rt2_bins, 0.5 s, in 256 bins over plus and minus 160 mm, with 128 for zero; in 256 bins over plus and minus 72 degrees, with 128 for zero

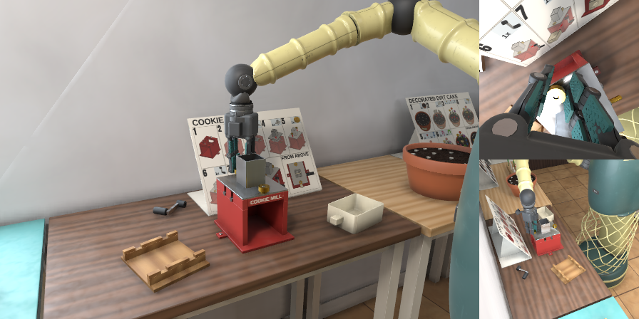R 741 -8 158, 0 1 -100, -91 -41 0, 27. Base. Camera 57 620 469, 71 -64 -30, -67 -74 -1

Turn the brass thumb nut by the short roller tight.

0 121 127 128 128 128 70 207 128 128 128
